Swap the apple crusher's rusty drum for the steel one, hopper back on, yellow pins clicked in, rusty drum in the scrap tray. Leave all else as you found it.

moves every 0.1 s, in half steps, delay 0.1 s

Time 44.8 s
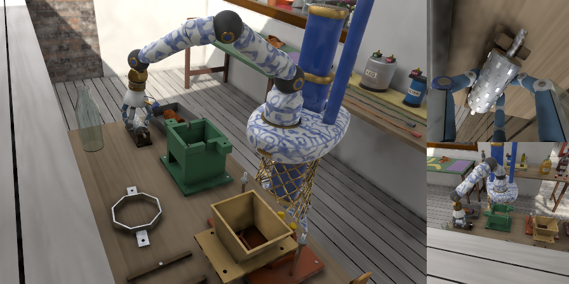C533 R434654508488599493413486453045t500460646i520516644m480517644e514556497

hold
Ri492482494m508481494
R502494500
R502478500
R502460498i493481494m507481494
R504442496
R506424492
R509408486
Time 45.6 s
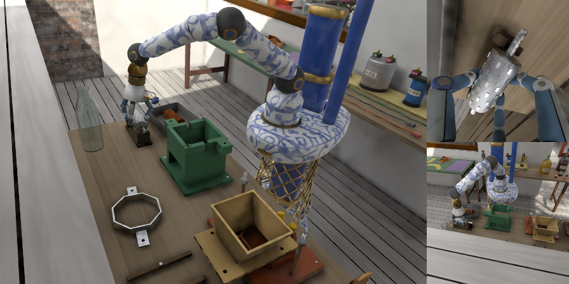C533 R434647508488599493413486453045t500460647i520516644m480516644e516552497

R515400481500498500500i494481494m506481494
R525402471
R536408462
R552430450i495481494m505481494e557462483
R569454441
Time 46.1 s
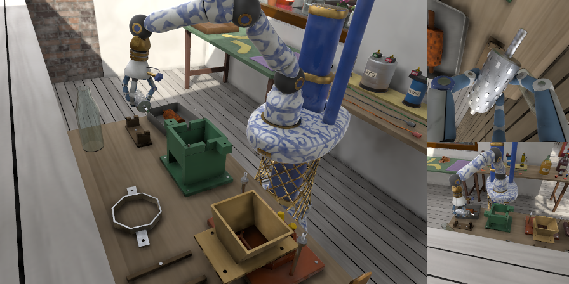C533 R439623501487599493413485453045t500460647i521515644m480516644e527542498

R579476433
R583490432
R585496432
R585496432t500529490i496481494m504480494
R585496434
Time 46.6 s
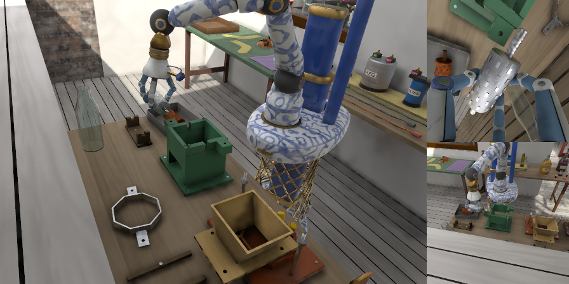C533 R459617484487599493413485453045t500459647i521515644m480516644e546532495

R583496434500500496500
R583496434
R583496434e548486506
R579498437
R569502445
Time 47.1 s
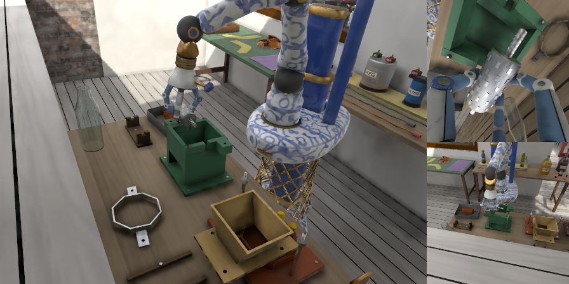C533 R481616466488599493413486453045t500459647i521515644m479515644e561526498

R544514466
R519522485
R504518496
hold
hold
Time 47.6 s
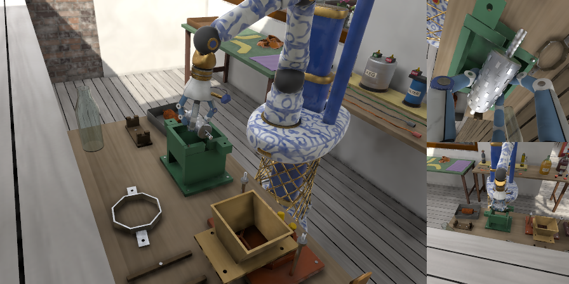C533 R491620458488599493413486453045t500459647i521515644m479515644e565525497

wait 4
R500498500
hold
hold
R500498502
hold
R498504500502500500500
R498514500504504502500
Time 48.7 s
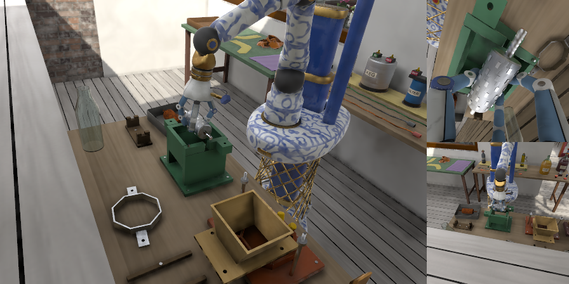C533 R491621458488599493413486452045t500459647i521515644m479515644e565525497

R498526500
R500534502502502500500
R500536502
R500532500
R498526500
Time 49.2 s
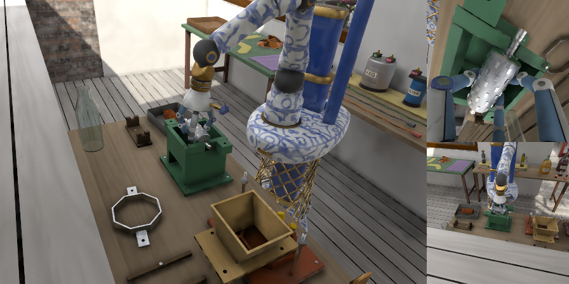C533 R491629458487599495412487454045t500459647i521515644m480515644e564527493

R500522500
R500514500
hold
Ri496483496m503481495
hold
hold
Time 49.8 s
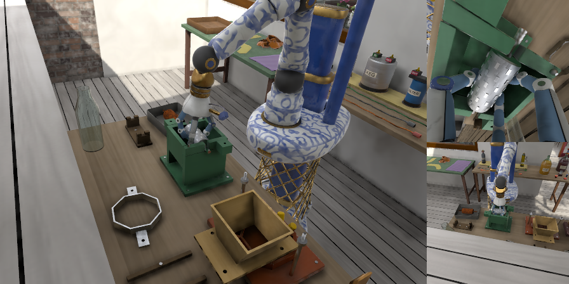C533 R491633458487599495412487454045t500459647i521514644m480515644e562528491

Rt500516496i496494498m503493498
Rt500501500i499500500m501500500
Rt500499500i501500500m499500500
Rt500499500i502500500m498500500
R500498500498500504500t500499500i503500500m497500500
R500494500t500498500i503501500m497501500
R498490500498500506500t500492500i515506501m485506501
R498488500498500506500t500490500i516507502m484507502
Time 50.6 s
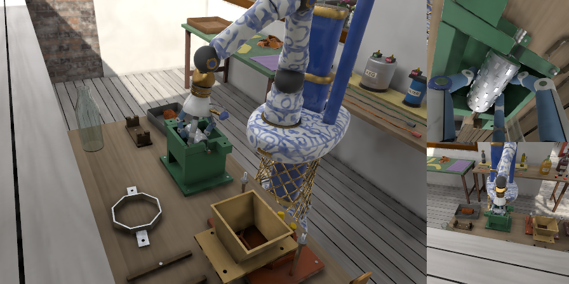C533 R491632458486599494413485454052t500455647i523516644m477517645e563528492

R500488500496500506500t500493500i514506502m486505502
R498486500t500499500m489503501
R498476500498502504500t500504500m491502500
R500462500500500502500t500502500i498498500m501498500
R506442492t500507500i492495500m510494500
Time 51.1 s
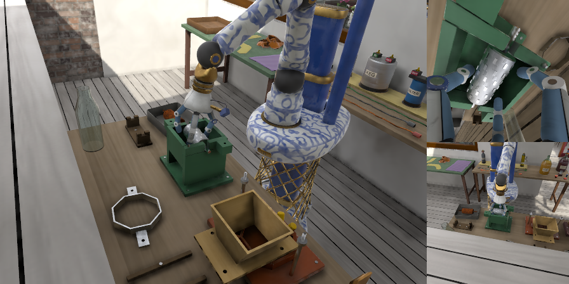C533 R490628458481598492413480455080t500448647i539523647m460523647e565526495

R515432481500500500500t500511500i490494500
R534448455498500504500t500512500i490494500m511494500
R551472432t500512500i490494500m511494500e528498499
R560488419498498504500t500513500i491495500m509495500e529504483
R562492415496498504500t500513500i496497500m505497500
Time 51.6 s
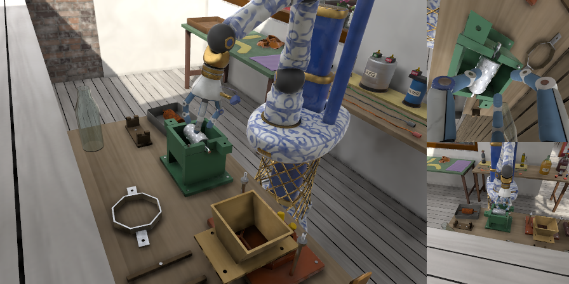C533 R496615449479597491414477454052t500462647i528516647m473516647e570524501

R562492417496500506500t500502499m502499499
R564494417496500504500t500504499i493496498m507496498
R564494417496498504500t500503500i498499500m501499500
R562494417496498504500t500503499i498499499m502499499
R562494417496498506500t500506498i495497498m505497498
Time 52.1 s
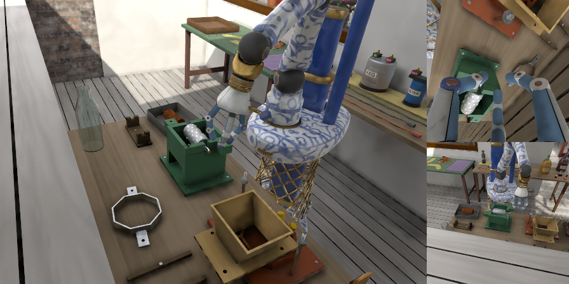C533 R513613426475596488415472454032t500473646i520511646m481511646e577526494

R562494417496498506500t500501500i500500501m500501500
R562498419496498504500t500503500i497498499m503499499
R560506419496498504500t500499502i504502502m496502502
R556520416t500499501i503502501e533536443
R550536420
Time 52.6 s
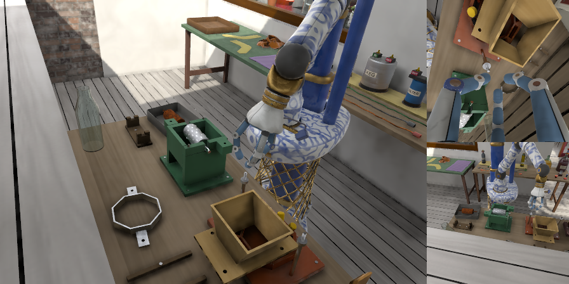C533 R529613404471594485417467454027t500477646i518510646m482510645e584532483

R543548430
R535550442
R524538455
R517528469
R507514486
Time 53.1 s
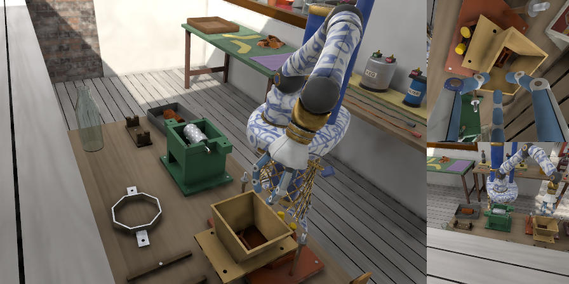C533 R540624387471594485418467454033t500475647i521512647m479512647e590543469

hold
hold
hold
R498514500
R496532500
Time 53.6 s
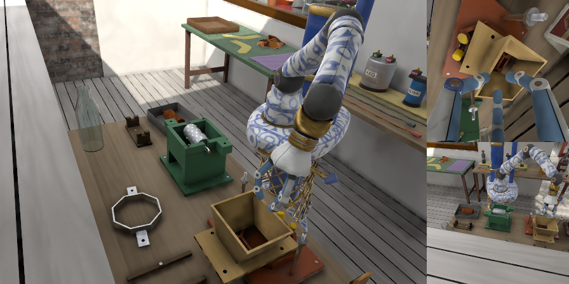C533 R540626385471594484418467454033t500475647i521512647m479512647e590544468

R498550500500498500500
R500558500
R500558500
R500554500t500503500i497498500m503499500
R502542502t500505500i495497500m505498500
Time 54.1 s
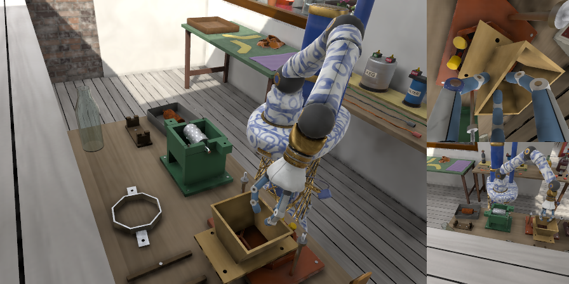C533 R540638385471594484418467453033t500475647i521512647m479512647e590548464

R502530504t500505500
R502514502t500505500i495497500m505497500
Rt500505500i495497500m505497500
Rt500505500i495497500m505497500
Rt500505500i495497500m505497500
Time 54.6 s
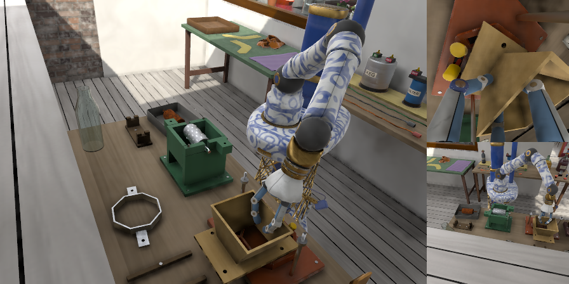C533 R540645385471594484418466453019t500482647i515509647m485509647e590550462

Rt500500499i495497500m505497500
Ri495497500m505497500
Ri494497499m505497499
R500500500t500499500i494497499m505496499
Rt500505498i492496495m507495495
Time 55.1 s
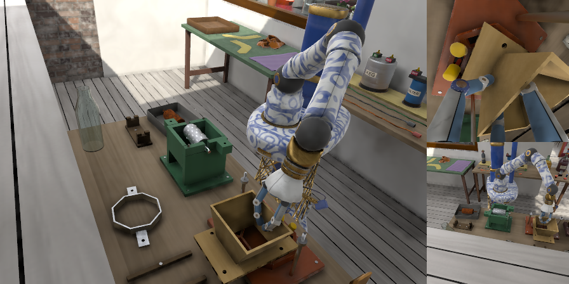C533 R540645385471594484418466453008t500484646i508505647m492505647e590550462

Rt500516492i481489485m519489485
Rt500525485i471483473m529483473
Rt500526484i470483471m531483471
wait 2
R500478500
R500458500
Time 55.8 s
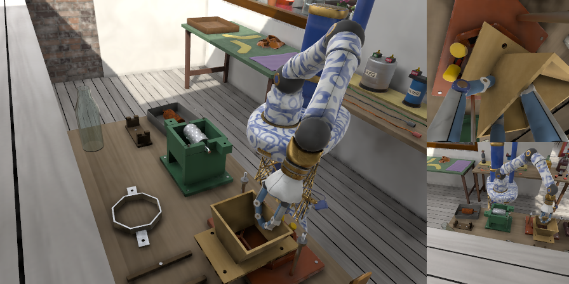C533 R540645385471594484418467453001t500487645i505503645m495503645e590550462

R500438502
R500424502
R500406502
R500396500
R498390502e497480524
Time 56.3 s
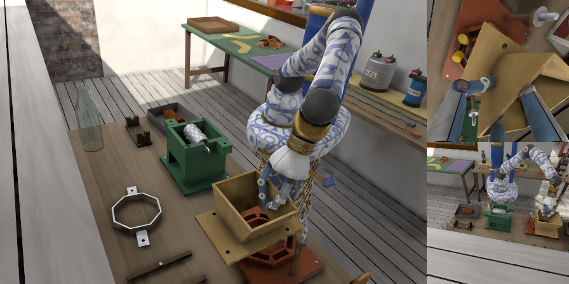C533 R540626385471594484418467453000t500487645i505503645m495503645e589544467

R496390506500502500500e495482520
R487404519500514500500
R476428535500526500500
R470458545500534500500
R468480549502538500500
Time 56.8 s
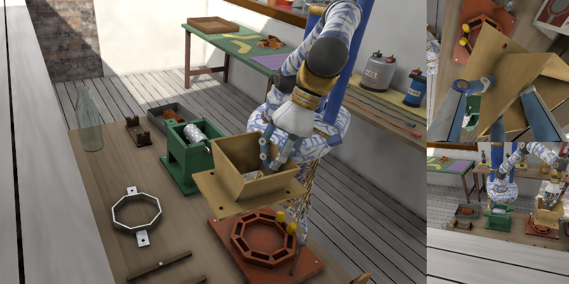C533 R537602390470595487413468464000t500487645i505503645m495503645e588539473

R468494551502538502500
R466500551500538502500
R468500553500538502500
R466498553500538500500
R468498551502538500500
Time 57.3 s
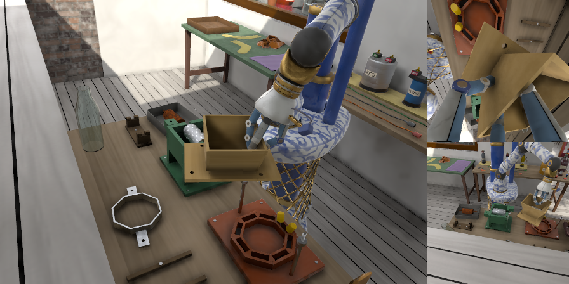C533 R528601404467595498406467496000t500487645i505503645m495503645e588536477

R466498551502538502500
R468500551502538502500
R468498551500538500500
R466498551500538500500e500502496
R466498551502540502500e500504494
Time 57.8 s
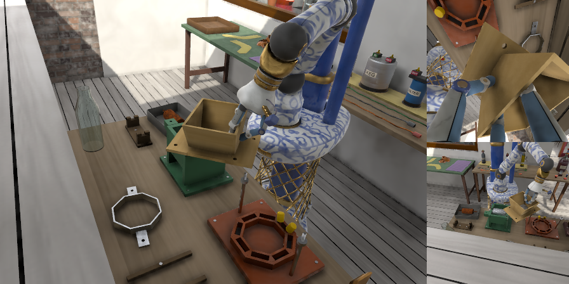C533 R519601418469595509410468529000t500487645i505503645m495503645e586535478

R466498551502540502500e494504494
R466498553502538502500
R466498553502538500500
R466498551502538500500
R466498551500538500500
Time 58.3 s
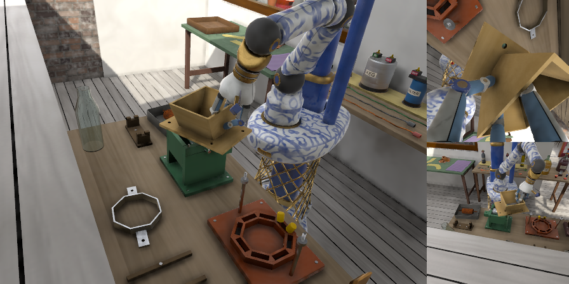C533 R511601432475595520425468558000t500487645i505503645m495503645e584535477

R466498551500538502500
R466502551502538502500
R468508549502536500500
R474526537502528500500
R485544523502518502500
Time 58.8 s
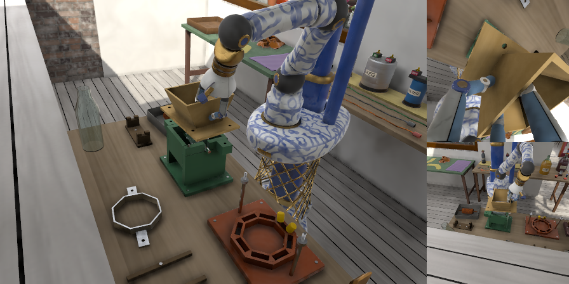C533 R502603445483595527449468580000t500487645i505503645m495503645e580536475

R494548510502508502500
R498540504
R500522502
hold
hold
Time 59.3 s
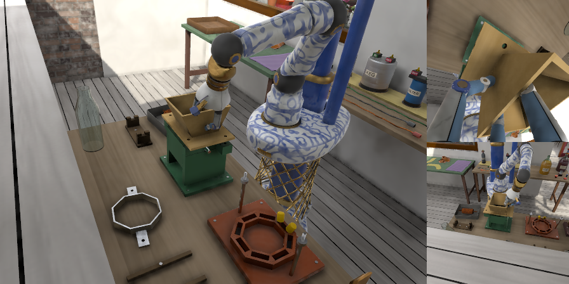C533 R500613448484594529454467582000t500487645i505503645m495503645e579539472

hold
R500500500
R502506498
R502508498
R500508500
R500508502
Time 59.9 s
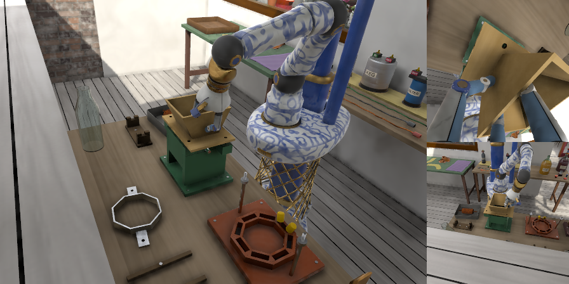C533 R501614447484594529454467582000t500487645i505503645m495503645e579539472

R500508500
R500508500
R500508500
hold
R500500500
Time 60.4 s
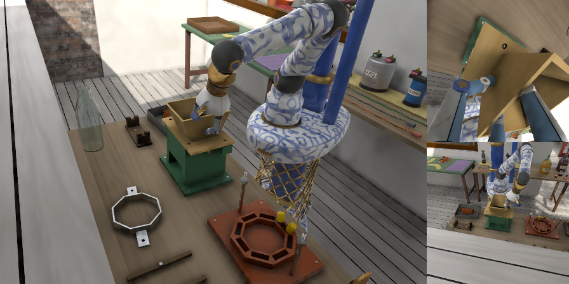C533 R501617448484594529454467582000t500487645i505503645m495503645e579540471

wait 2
Rt500521487i474485476m527485476
R500498500t500510494i489493489m512493489
R500496500t500496500i508504499m493504499
R500494500t500490502i515508502m486508502
R500480502t500489502
R498460504m489506503
R498434504t500498501m495503501
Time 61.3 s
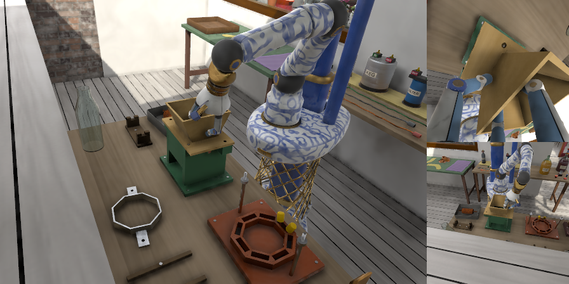C533 R501615448484594529454467582023t500478646i516509646m485509646e579539472

R502420500500498498500t500501500m498501500
R521436489498488496500e509484520
R537464476496476496500
R550492464496468494500
R552512460496464494500
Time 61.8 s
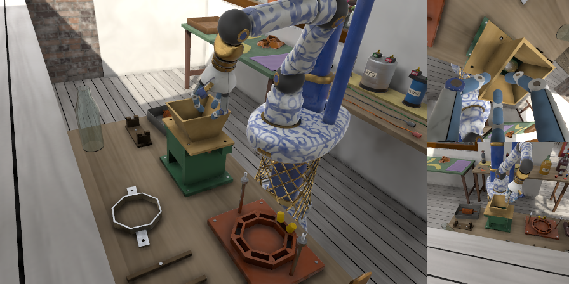C533 R504600445483595526446469578030t500477647i520511647m480512647e581535477

R554522460496462492500
R556522460496462492500
R556524462496462492500
R554522460494462494500
R554522462494464494500
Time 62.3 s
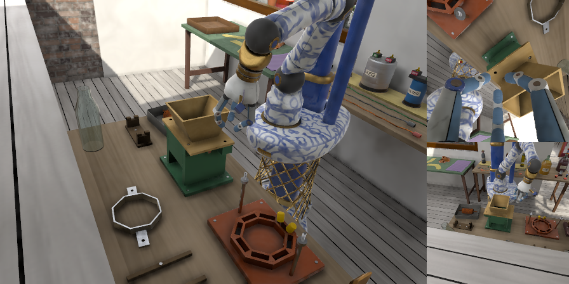C533 R519605434482597517421475556030t500477646i520511647m480512647e585532483

R554522460494464492500
R554522460496462492500
R554522460496462494500
R554524462494464494500
R550526462494464492500
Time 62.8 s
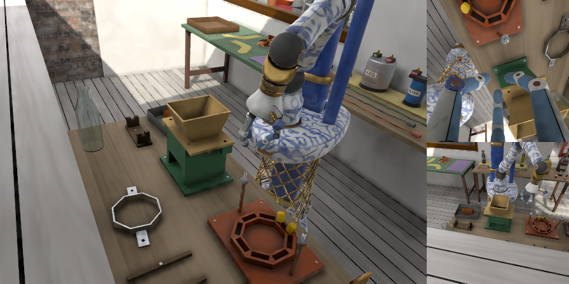C533 R533611424483598508405482527030t500477646i520511647m480512647e588531485

R544530462494462492500
R540534462494462492500
R536540462494464492500
R532544461496464492500
R528548461494464494500
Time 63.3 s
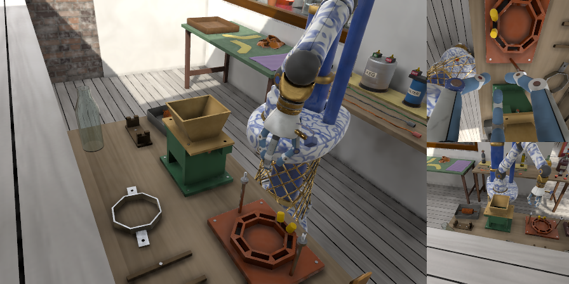C533 R545620413489599499401489494030t500477646i520511647m480512647e588532483

R526552463494462494500
R524552463494462492500
R520552463494464492500e491524468
R515544469494470494500
R513534477496478496500
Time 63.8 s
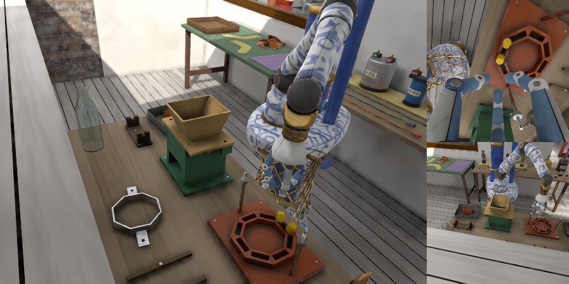C533 R551634403497600493408495461030t500477646i520511647m480512647e586537475

R507518488498486498500
hold
R500500500
hold
R500502500
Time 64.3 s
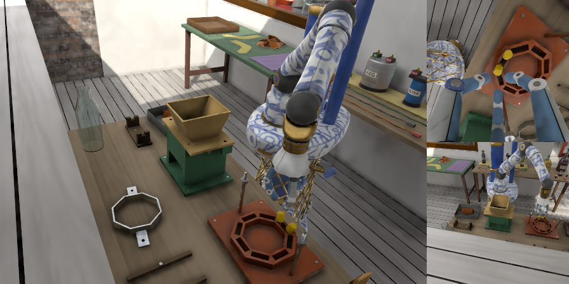C533 R553638400500600491413495451030t500477646i520511647m480512647e585540472

R500514498500498500500
R498530496502494500500
R498542496502492500500
R498542496502492498500t500503500i497498500m503498500
R500538496t500505500i495497500m505497500
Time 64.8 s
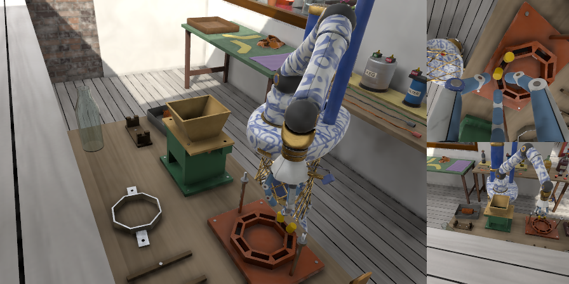C533 R553644399500600492415496448030t500477646i520511647m480512647e584542469

R500530496500498500500
R500518500t500505500i495497500m505497500
Rt500505500i495497500m505497500
Rt500505500i495497500m505497500
Rt500504498i493496496m507496496
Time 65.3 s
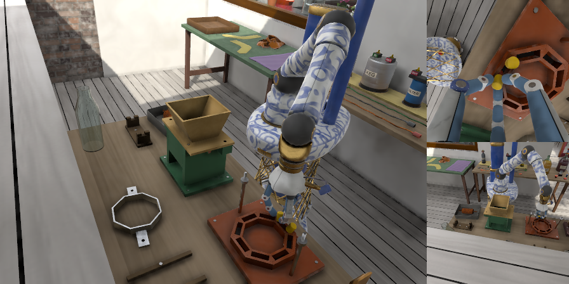C533 R553651398501600493416497446017t500483647i514508647m486508647e584545466

R500500500t500515491i480488486m520488486
Rt500524485i469482475m531482475
R500496500t500524485
R500484502t500518490i475487483m523486484
R498466504
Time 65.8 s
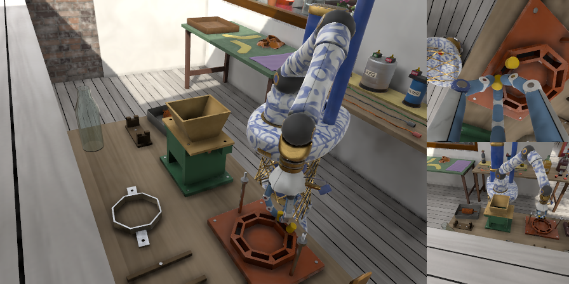C533 R553650398501600493416497446013t500485646i513506646m488507646e584545466

R498448504502496500500
R500436502504492502500
R496420504508488502500
R487412513512484503500t500519489i474486481m525485482
R469420533512482503500t500522487i471484478m528484479
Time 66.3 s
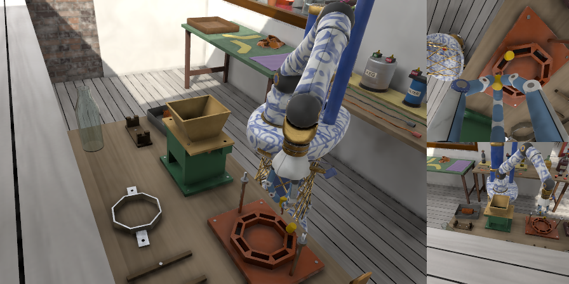C533 R553636399500600496419497442013t500485646i513507646m488507646e583540471

R454436554512480505500t500524485i468483474m530482475e489476530
R443448567512482505500t500525484i467482472m531481473
R441454569512482503500
R437458573512482503500
R437458573512482505500
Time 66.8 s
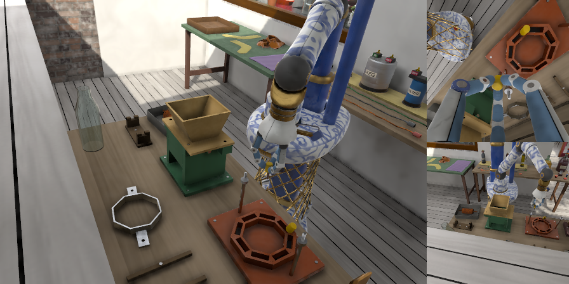C533 R541619413497600505430502429013t500485645i512507646m488507646e579534479

R439458573512482505500
R441458573514482503500
R439458573514484503500
R441464571512484505500
R449488562510486504500
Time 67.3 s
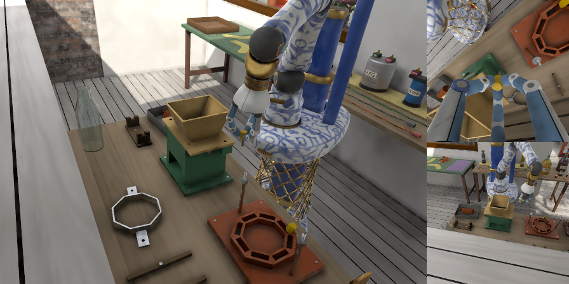C533 R525608433493599515442508419013t500486645i512507646m488507646e574528490

R460514550508490502500
R475530531t500523487i469484476m529482477
R489532518t500517491i475488483m523486484
R498520508
hold
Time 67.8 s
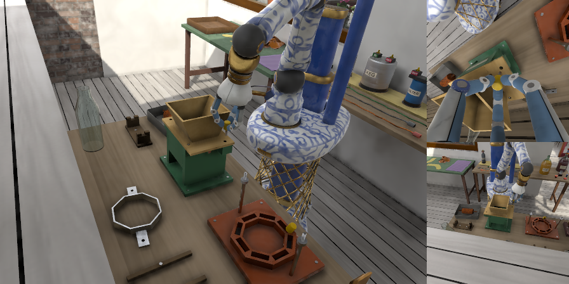C533 R516611444490598519448511415013t500485645i512507646m488507646e572526493

R500500500t500518490
hold
hold
R498504502496500496500
R496508504492500492500
R496508502494500492500
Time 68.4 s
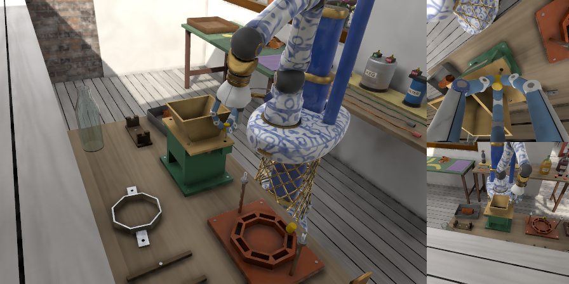C533 R516612445492598517448510415013t500485646i512507646m488507646e572526493

R498508500
R500510500
R500510502
R500510500498500500500
R500510498
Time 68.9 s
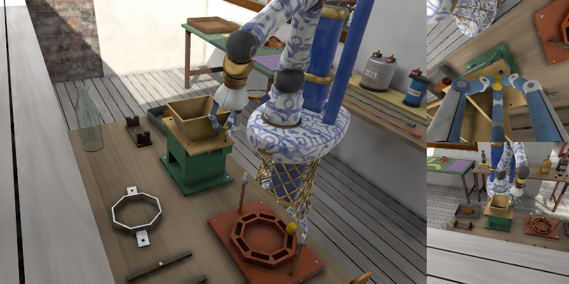C533 R515615445494599516448510415013t500485646i512507646m488507646e571527493

R500510500e506502492
R500510502
R500510500
R500510500
Rt500519489i474486481m524485482
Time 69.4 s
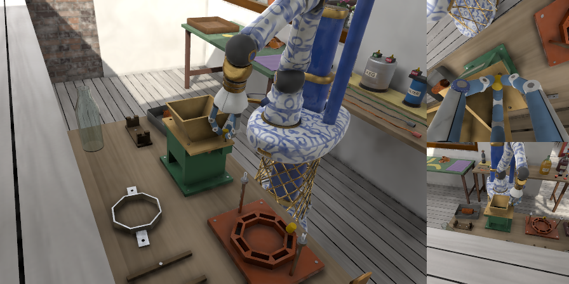C533 R515617445494599515448510415013t500485646i512507646m488507646e571527492

Rt500522487i471485478m527483479
Rt500524485i469483474m530482475
Rt500525484i467482472m531481473
R500502500
R500506500t500523486i470484476m529482477
R500510500t500520489i473486480m526484481
R500512500t500522486i470484476m529482477
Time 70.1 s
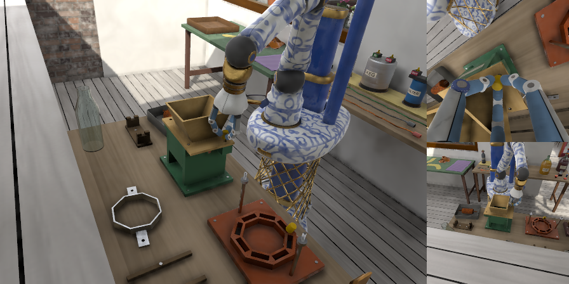C533 R515618445494599515448510415012t500485645i512507646m488507646e571527491

R500512500t500525485i467483473m531481474
R500514500
R500516500i468483473
R500516500
R500516500
